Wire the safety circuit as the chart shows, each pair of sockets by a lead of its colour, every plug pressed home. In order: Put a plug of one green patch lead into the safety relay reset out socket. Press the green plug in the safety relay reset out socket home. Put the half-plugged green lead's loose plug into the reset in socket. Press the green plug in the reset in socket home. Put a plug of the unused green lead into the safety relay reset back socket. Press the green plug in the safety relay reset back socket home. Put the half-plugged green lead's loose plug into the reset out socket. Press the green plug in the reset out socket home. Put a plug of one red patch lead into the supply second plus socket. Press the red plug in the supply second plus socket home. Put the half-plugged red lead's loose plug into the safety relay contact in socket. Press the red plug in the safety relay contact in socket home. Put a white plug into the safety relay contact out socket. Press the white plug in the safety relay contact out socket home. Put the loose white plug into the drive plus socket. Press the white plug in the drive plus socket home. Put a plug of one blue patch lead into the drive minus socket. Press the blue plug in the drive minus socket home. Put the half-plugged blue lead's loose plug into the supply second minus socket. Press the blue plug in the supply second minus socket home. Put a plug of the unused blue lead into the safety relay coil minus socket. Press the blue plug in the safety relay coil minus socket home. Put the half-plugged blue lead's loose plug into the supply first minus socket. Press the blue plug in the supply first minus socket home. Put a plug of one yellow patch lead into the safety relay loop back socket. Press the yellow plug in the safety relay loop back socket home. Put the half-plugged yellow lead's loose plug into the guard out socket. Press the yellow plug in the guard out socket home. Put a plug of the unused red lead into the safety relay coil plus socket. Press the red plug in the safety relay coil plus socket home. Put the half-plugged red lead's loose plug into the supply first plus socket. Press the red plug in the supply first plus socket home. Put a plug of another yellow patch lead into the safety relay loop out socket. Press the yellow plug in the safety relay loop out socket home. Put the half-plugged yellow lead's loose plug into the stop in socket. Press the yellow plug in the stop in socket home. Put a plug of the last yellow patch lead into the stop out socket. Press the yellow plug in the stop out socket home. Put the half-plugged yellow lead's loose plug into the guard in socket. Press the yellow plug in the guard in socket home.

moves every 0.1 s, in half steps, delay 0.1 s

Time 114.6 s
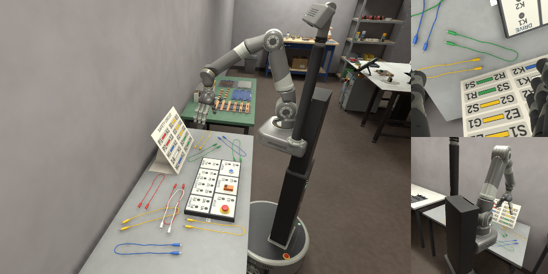C530 R508673609500600500445500417152t500408676i530590678m500590678r470590678e590552589

hold
Ri500503499r500503499
Ri500513494r500513494
Ri500520490r500520490
Ri500527483r500527483
Ri500521485r500521485
Ri500514489r500514489
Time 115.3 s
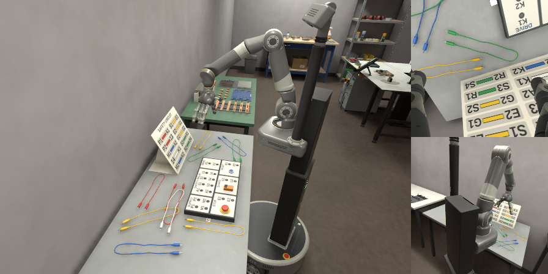C530 R508673609500600500445500417152t500407676i530614665m500590678r470614665e590552589

Ri500507494r500507494
hold
Rt500501500m500499500
R505506504501508503500t500509500m500491500
R512516508501518504500t500512500m500488500
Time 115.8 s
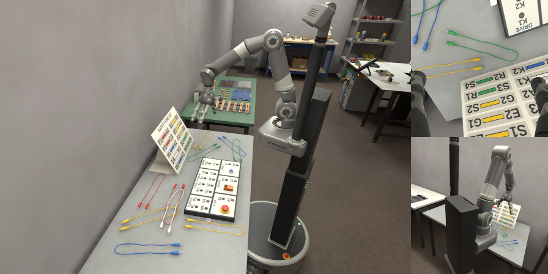C530 R509673610499600500443500418152t500410676i530624657m500587679r470624657e590551589

R518524510503526505500t500511499m500489499
R520532511504532508500t500509499m500490499
R520536511504534508500t500507500m500489500
R521538513504534508500t500507500m500488500
R519538513504534508500t500507500m500488500
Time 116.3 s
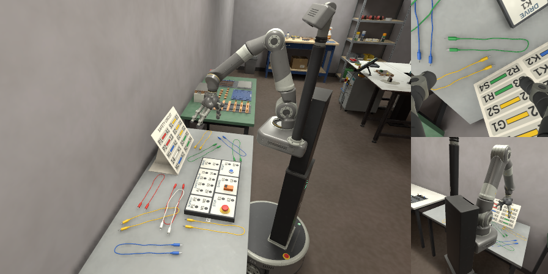C530 R513681613494600504423498436123t500424676i530624657m500570678r470624657e592551588

R518536510506536506500t500507500m500488500
R518536508506534506500t500508500m500488500
R518538510506534506500t500508499m500488500
R517538512506534506500t500509499m500488497
R518536510507534504500t500509500m500488492
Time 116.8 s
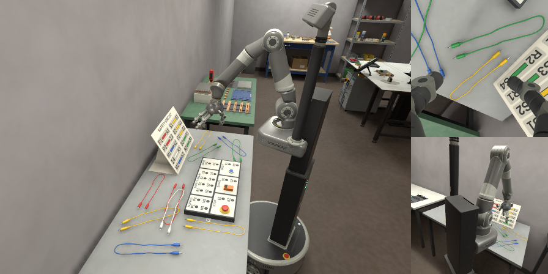C530 R518692616491599512406495466093t500435676i530624657m500551678r470624657e590552587

R516536508507534504500t500509500m500487486
R516538510509536505500t500510500m500488485
R516538510509536503500t500510500m500489490
R514538509509534503500t500511496m500490496
R514538509509534503500t500512490m500494499
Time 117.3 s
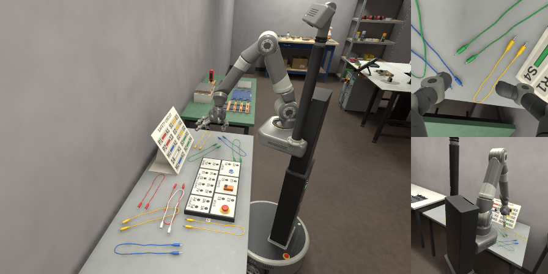C530 R522702619492597522400492499060t500448676i530624657m500531660r470624657e582554583

R514538509508534503500t500512486m500495500
R514538509508534501500t500513486m500495500
R512540508508536501500t500510491m500495500
R510540508508536501500t500508495
R512538508511534499500t500506499
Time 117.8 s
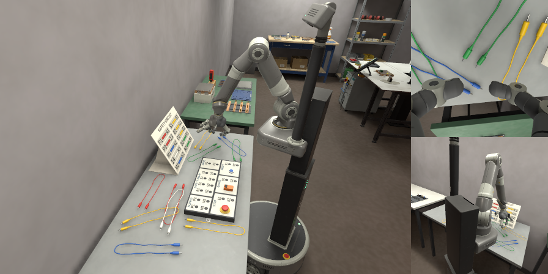C530 R526713622500595530406490532032t500467658i530624657m500522660r470624657e570561574

R512538508509534499500t500505500
R509540505509534499500t500502501
R507540504509532499500t500505499i500497502m500494497r500497502
R505536504507530498500t500504500i500501500m500501500r500501500
R505530504505526497500t500504499i500499501m500495498r500499501
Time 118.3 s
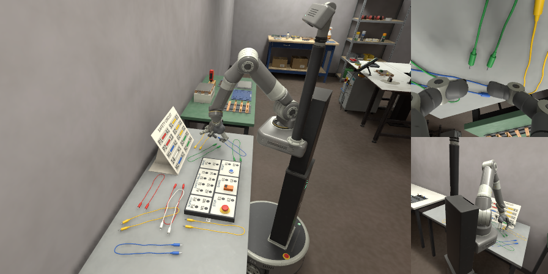C530 R529724624513592537421487560022t500474657i530623658m500519659r470623658e556573565

R503524503504520499500t500507497i500496504m500490496r500496504
R500514500502512501500t500501500i500501500m500502501r500501500
R501506498
hold
hold
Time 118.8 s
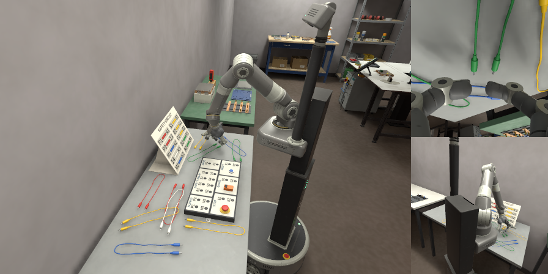C530 R530729624518591537430486570019t500477657i530623658m500519659r470623658e550580563

R500502500503500499500i500502498r500502498
R498518499510502489500
R498536499519506481500e457580435
R499542497525508477500e455596426
R499538497525506477500e463594439
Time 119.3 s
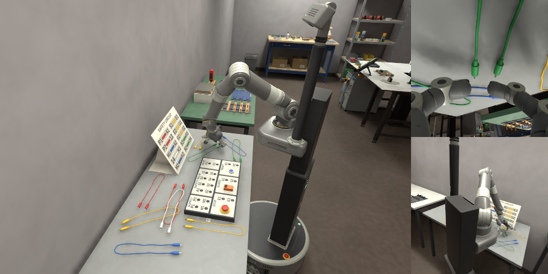C530 R530734624528585545431486571021t500477657i530623659m500521660r470623659e545588556

R498530499523506476500e470592450
R498526499522508478500
R499520497513504487500
R500512500504500495500
Rt500499501
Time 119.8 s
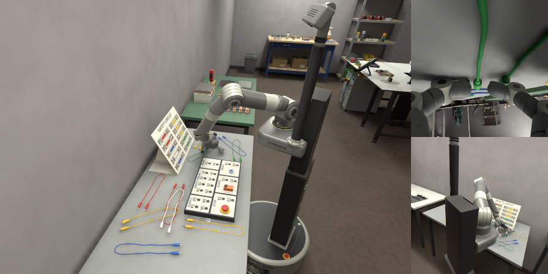C530 R530741624545569556432486572021t500477657i530623659m500521660r470623659e538611544

hold
Rt500498502
Rt500498503i500503497
Rt500502502i500502498m500496500r500502498
Rt500504502
Rm500495500
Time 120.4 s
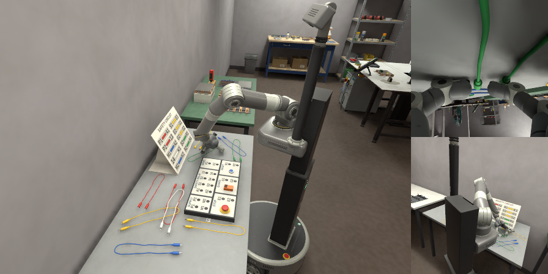C530 R530741624545569556432486572020t500477657i530623659m500520660r470623659e537612544

Rt500503501m500495500
Rt500503501m500495500
Rm500495500
Rt500503501m500495500
Rt500503501m500495500
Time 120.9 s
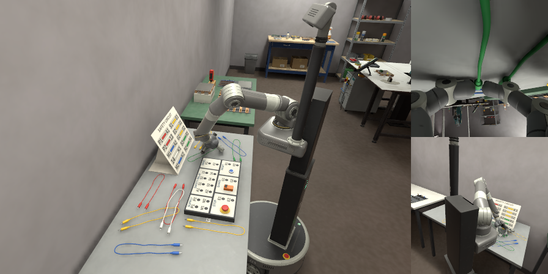C530 R530741624545569556432486572007t500483657i530622659m500513660r470622660e537612544

Rt500502499i500502498m500495497r500502498
Rt500503498i500500499m500493496r500500499
R501504503t500504498i500499501m500492496r500499500
R499496502i500499501m500492496
R500486500t500505498i500499501m500491495r500502498
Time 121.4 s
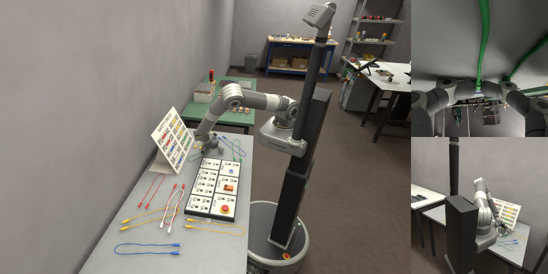C530 R530741624545569556432486572005t500483657i530621661m500511660r470617664e538611544

R502470501t500506498i500499501m500490495r500503498
R502460501t500506497i500498502m500489494r500503498
R500456500t500507497i500496503r500501499
R500460500i500496503m500488493r500498502
R500476500t500508496i500496503m500487492r500497502
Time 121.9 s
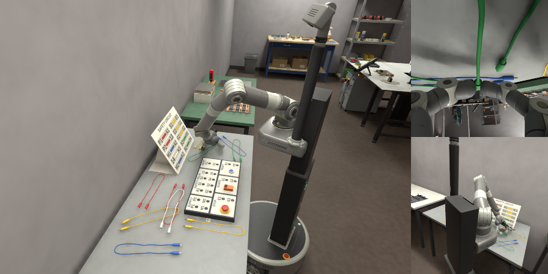C530 R530733624545570556432486572005t500483658i530618663m500511661r470617664e540605544

Ri500494504m500486492r500498501
Rt500509495i500494504m500485491r500498502
Ri500494504r500494504
Rt500510495i500508494m500484491r500508494
Ri500516487r500514488
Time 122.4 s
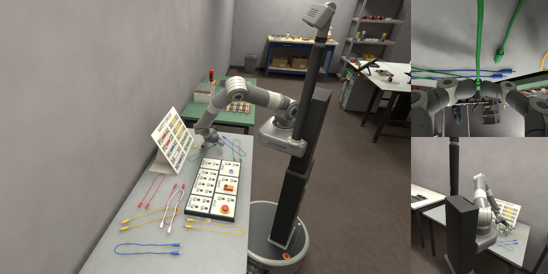C530 R530729624545570556432486572005t500483658i530610669m500511661r470611668e542602544

Rm500484490
hold
Rr500506495
hold
Rr500504496
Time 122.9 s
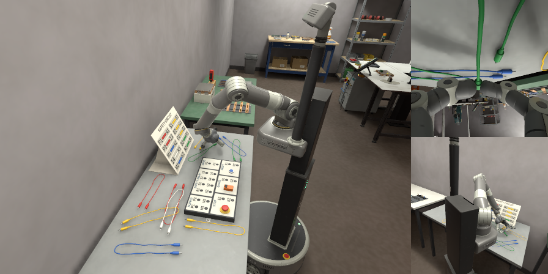C530 R530730624545569556432486572004t500484658i530626656m500511661r470622659e542602544

hold
hold
hold
R501472496497492497500
R503446491494482494500
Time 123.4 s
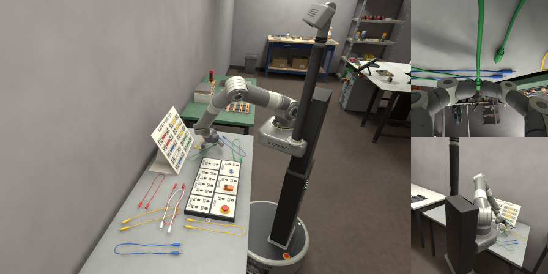C530 R530729624545569556431486571004t500484658i530626656m500511661r470626655e542603544

R507434479492476493500
R511432468492474491500
R513436454493474489500
R515446442493474489500
R516456434495472490500
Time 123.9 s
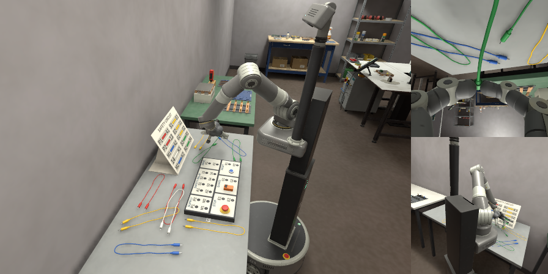C530 R532711615536571561416497553004t500484658i530626656m500511661r470626655e555585540

R517466432496474488500
R518476434496476488500
R515484442494474485500
R510492465486458466500
R501498490478442446500
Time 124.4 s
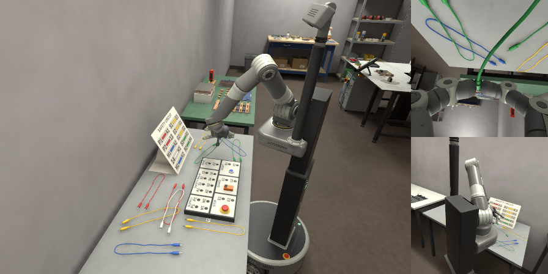C530 R536703597527571565404512527004t500484658i530626656m500511661r470626655e570574535

R499500502473434436500
R499500502471432435500
R500500500473432436500
R500500500473432436500
R500500500471432435500e492494525
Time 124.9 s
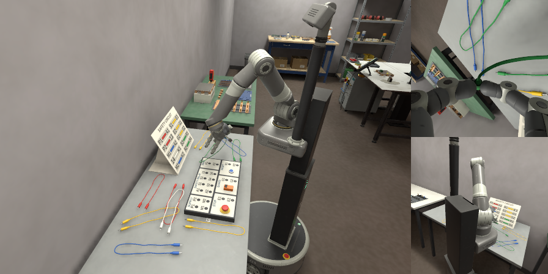C530 R536703597528570565441566454004t500484658i530626656m500511661r470626655e567570547

R500500500472432438500
R500500500472432438500
R500500500473432436500
R499500502473430436500
R499500502471430435500
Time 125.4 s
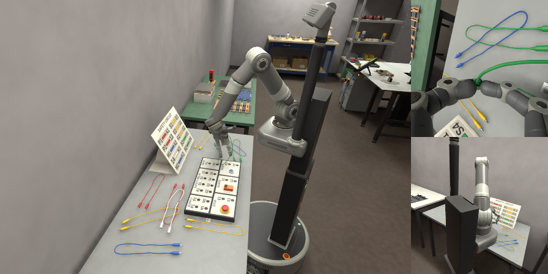C530 R536703597528570565519563424004t500484658i530626656m500511661r470626655e566569552

R502500501470432437500
R502500494474434440500
R509498467484450459500
R516498434494466479500
R523504413496470486500
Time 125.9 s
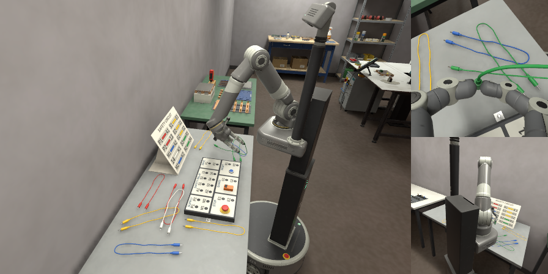C530 R537703592526571566581522445004t500484658i530626656m500511661r470626655e565568557

R525514407496468486500e512508451
R524530411499468485500e500522443
R522544417499470483500e487536443
R517560438499470483500
R511570461500474487500
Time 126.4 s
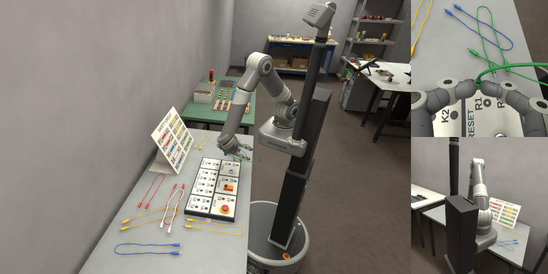C530 R544711568515568571596508473004t500484658i530626656m500511661r470626655e566572544

R506562483501484492500
R502548494
R500526500496498499500
R499508502
hold
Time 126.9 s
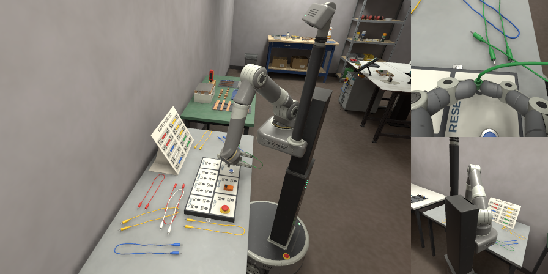C530 R544724565511567573599502483004t500484658i530626656m500511661r470626655e560583535

hold
R500502500497502501500
R500504500
R500508500
R500510500
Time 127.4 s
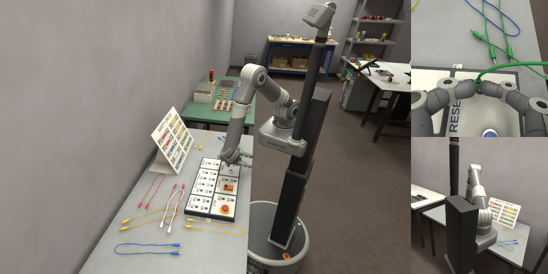C530 R544725565511569572598502482004t500484658i530626656m500511661r470626655e559583536

R500512500
R500510500
R502510501
R502510501
R500506500
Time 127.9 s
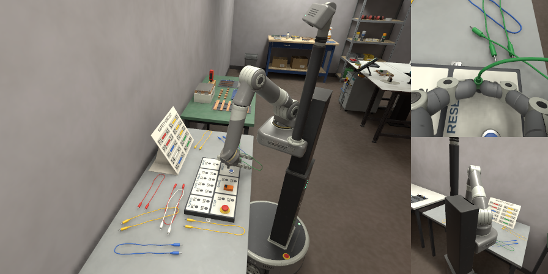C530 R545728565511569572598502482004t500484658i530626656m500511661r470626655e558585535

hold
hold
hold
hold
R500492500
R500484500
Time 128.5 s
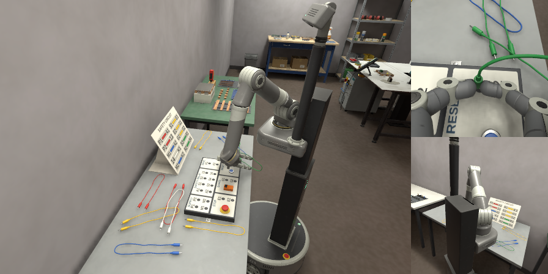C530 R545728564511569572598502482004t500484659i530626656m500511661r470626655e558586534

R501480503
R501480503
R500488500
hold
R500500500
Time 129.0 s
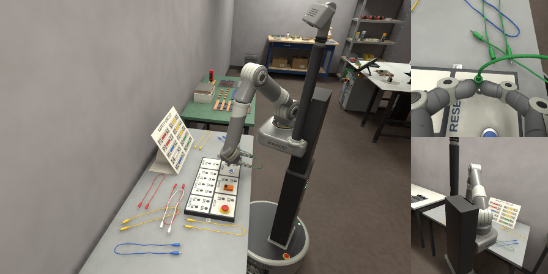C530 R545724565511569572598502482004t500483659i530626656m500511661r470626655e560582536

hold
R500496500500502500500
R499478502497504501500
R500462506494506504500
R500468513488514511500
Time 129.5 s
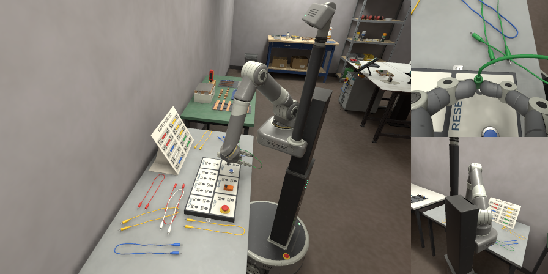C530 R544720565512570571598503480004t500483659i530626656m500511661r470626655e561581538

R500484519482522515500
R497492522482524515500
R497496522482524515500
R499498523481524513500
R499498523481526513500
